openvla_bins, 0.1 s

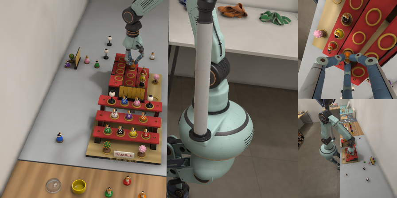R -81 -184 1686, -4 77 63, -100 -5 0, 12, tips 0 -15 146, 12 7 145, -12 7 145. Base. Camera 1808, 11 -77 -63

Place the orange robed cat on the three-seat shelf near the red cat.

128 129 128 128 126 127 0 128 128 128 128 128 128 128 128 128 128 128 128
